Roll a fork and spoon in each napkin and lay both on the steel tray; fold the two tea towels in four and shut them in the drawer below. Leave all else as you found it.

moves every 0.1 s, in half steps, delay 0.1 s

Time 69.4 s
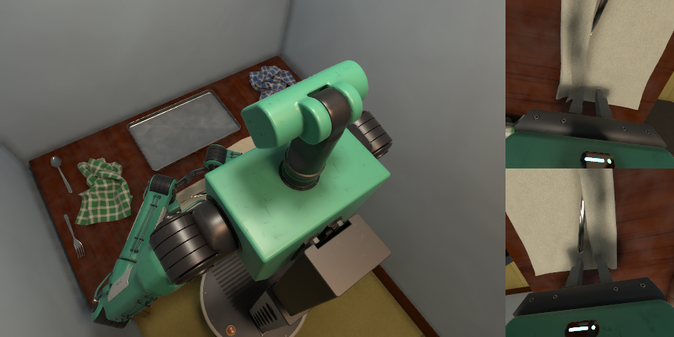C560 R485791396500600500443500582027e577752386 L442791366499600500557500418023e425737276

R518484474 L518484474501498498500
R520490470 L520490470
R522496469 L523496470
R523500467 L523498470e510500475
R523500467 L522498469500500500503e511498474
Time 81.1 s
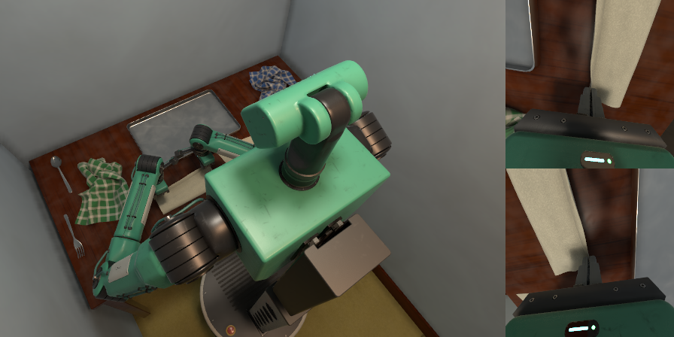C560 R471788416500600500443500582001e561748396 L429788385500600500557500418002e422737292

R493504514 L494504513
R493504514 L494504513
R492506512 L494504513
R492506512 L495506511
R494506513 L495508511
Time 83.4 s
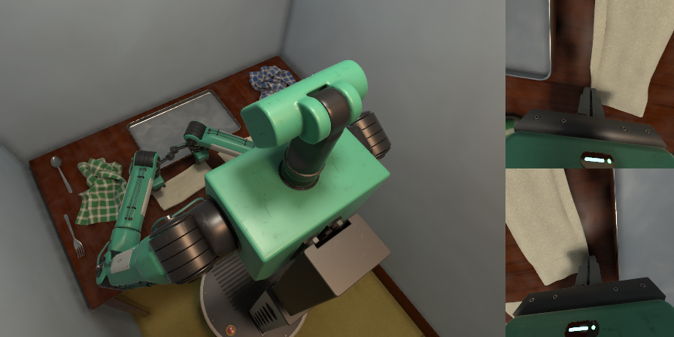C560 R465794424501600501443500582001e555745400 L424794392500600500557500418002e422737299

R502498501500500500512 L500498500500500500512
R499498504499500502500 L499498504
R496498509499500502506 L497498508500500500511
R495498511499500502500 L495498511
R493496510 L494496513
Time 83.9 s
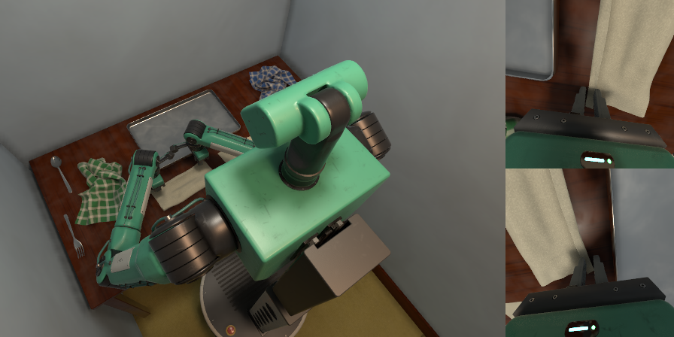C560 R464794425500600500443500582015e555745400 L423794393500600500557500418016e422737300

R495496507 L494496513
R495496507500500500503 L494496513500500500504
R497496505 L493496510
R498496506 L495496507
R501494503 L499494504
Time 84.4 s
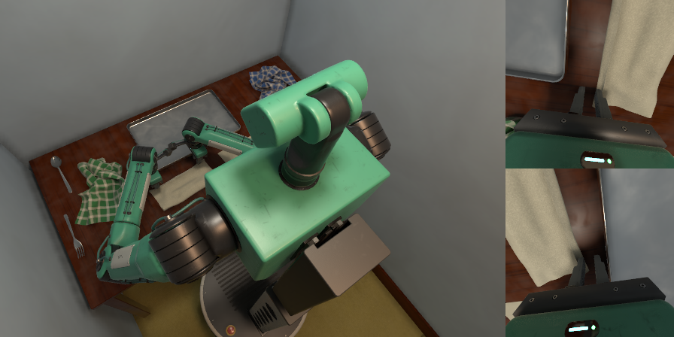C560 R463794427500600500443500582018e552743402 L421794397500600500557500418020e421737304

R501490503500500500504 L499490504500502500504
R500486500 L501486503
R500484500 L499484502
R503484499 L500482500
R503482499 L500482500
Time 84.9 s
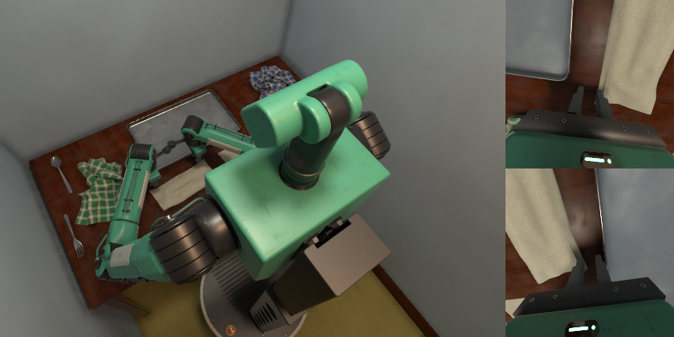C560 R462791428500600500443500582022e552743402 L420791398501600500556500417024e421736304

L502486501
hold
L503498499
hold
R503496499500500500507 L504496498500498500507
R505486493 L509488494
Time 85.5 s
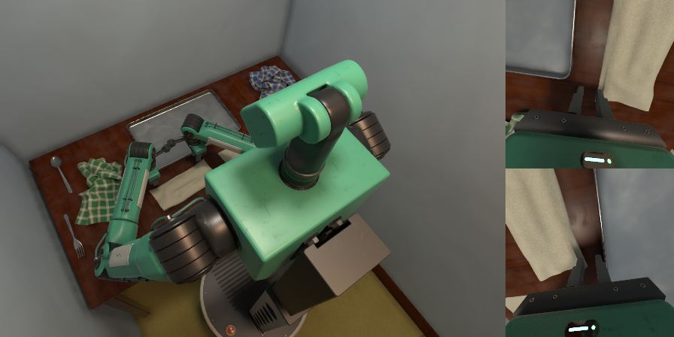C560 R462789428500600500443500582022e552743402 L420789398501600500556500417024e420736305

R507476486500500500512 L517478490502500501510
R511472474 L527472482502500501500
R514474466502500501507 L536474476500498500508
R515482457 L541482472
R517492454500500500508 L542492471499500502507
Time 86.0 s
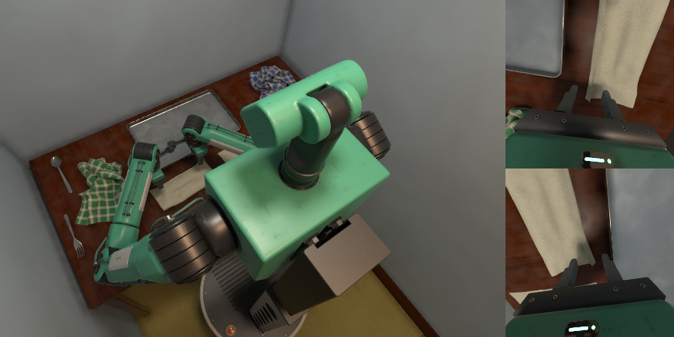C560 R465784421500600500443499582047e555745400 L427784393500600500557500418049e421736300

R520498450 L544498467
R521498449500500500507 L545498466500500500507
R523500445 L548498462e519512469
R524500444500500500503 L548498462500500500503
R520500453 L542498468
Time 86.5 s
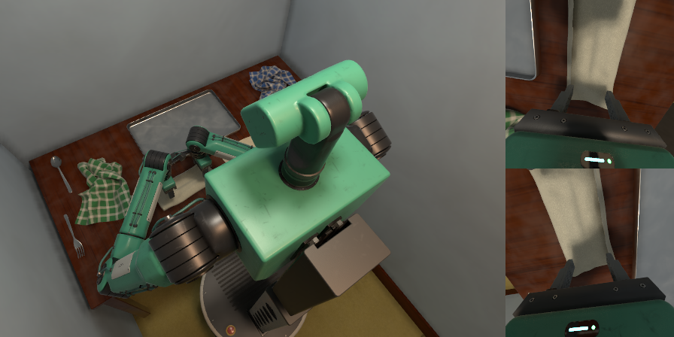C560 R469784409500600500443500582065e559748394 L438784385500600500557500418066e424738294

R517500465 L529498476
R509498484 L515498489
R505498493
hold
hold
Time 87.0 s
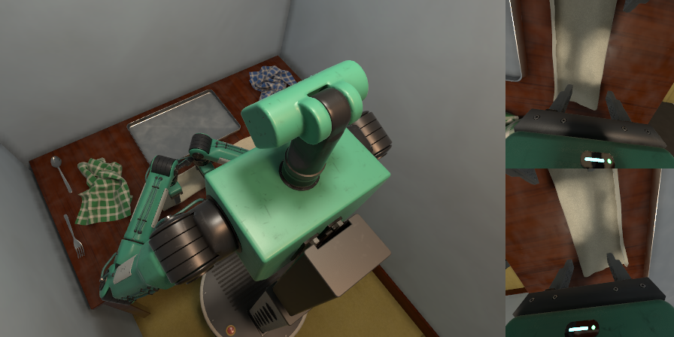C560 R472784403500600500443500582065e562749390 L442784381500600500557500418066e426739291

R501502498 L504502498
R499508494 L505508496500500500497
R498514492 L505514493
R498518492 L505518493
R497520493 L505520493
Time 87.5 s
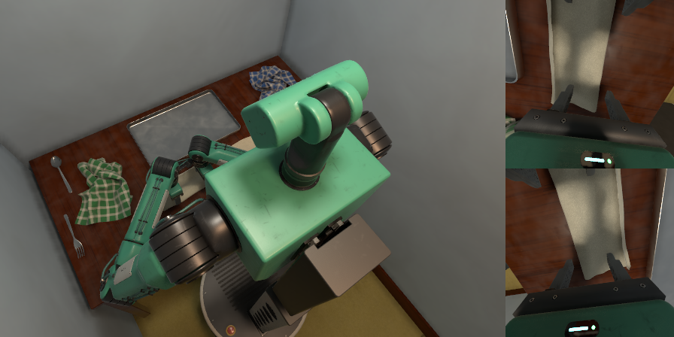C560 R471786402500600500443500582065e562749390 L443786380500600500557500418063e426740290

R499520494 L505520496
R499520497e498502489 L504520498
R503522499e500502490 L503520499
R503522499e501502496 L503520499501500498497
R503520499 L503520499
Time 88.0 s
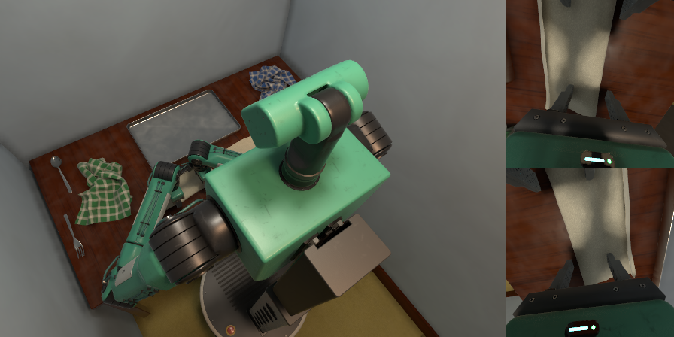C560 R470792401500600500443500582065e562750388 L443793380500600500557500418060e427740288

R503516499 L503516499
R503510499 L503510499
L503506499
hold
hold
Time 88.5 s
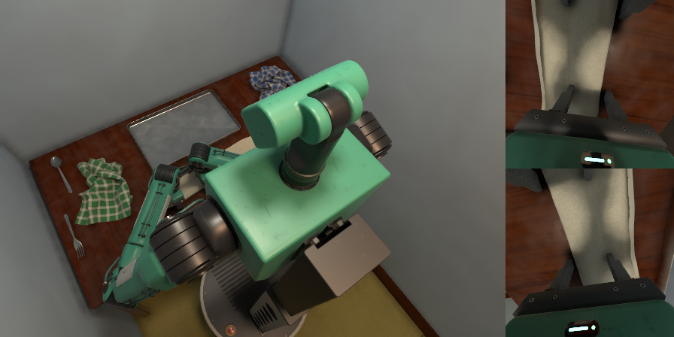C560 R470795401500600500443500582065e563750387 L444796380501600500557500418060e428741288

hold
R503498499500500500496 L501496498500500500496
hold
L503498499499500502496
L503500499499500502496
hold
R501500498500500500496
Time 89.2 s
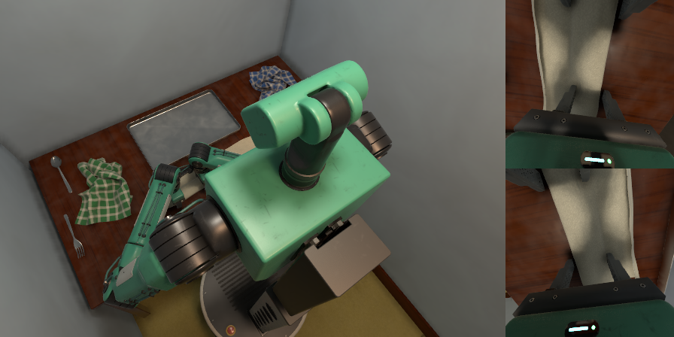C560 R471795401500600500443500582061e563750387 L444795380500600500557500418052e428741288

hold
hold
R502498501499500502496 L503498499500500500496
hold
R503498499500500500496 L502498501500500500495
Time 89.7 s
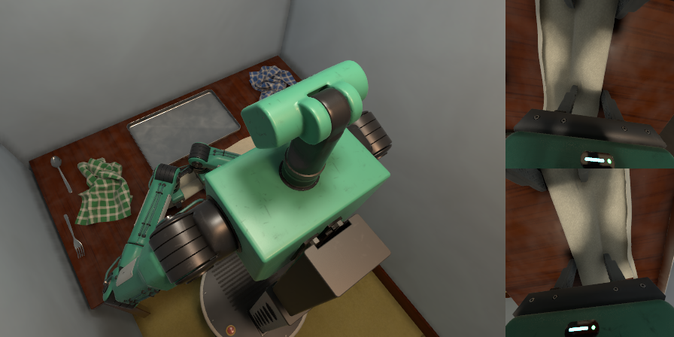C560 R470795401500600500443500582053e563750388 L444796380500600500557500418048e428741288

hold
R503498499500500500496 L501498498
hold
hold
R501498498500500500496 L503498499500500500496
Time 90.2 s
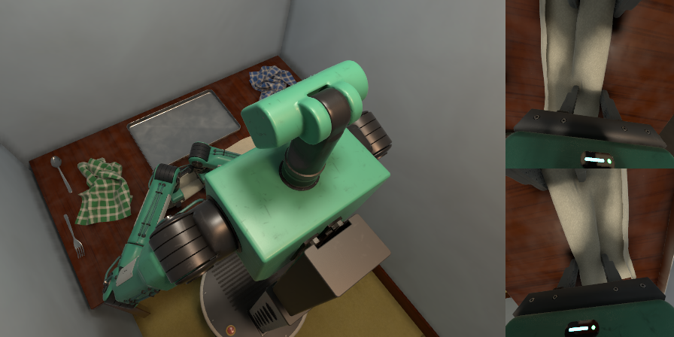C560 R471795401500600500443500582046e563750388 L443795380500600500557500418043e428741288

hold
R501498498500500500496 L503498499500500500496
hold
L503498499500500500497
hold
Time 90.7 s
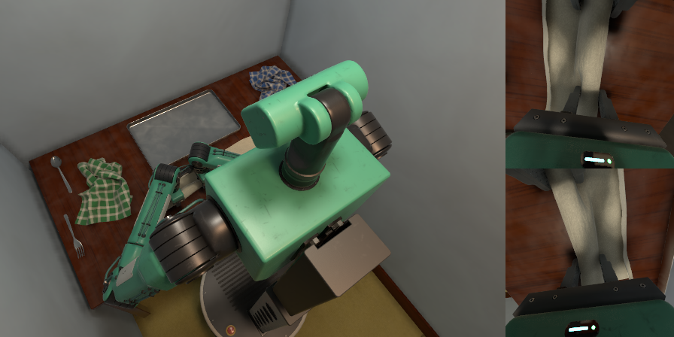C560 R470795401500600500443500582038e562750387 L444795380500600500557500418033e428741288

R503500499500500500496 L501498498502500501496
hold
R502498501500500500496 L501500498500502500496
R502498501
R502498501500500500497 L502500501500500500496
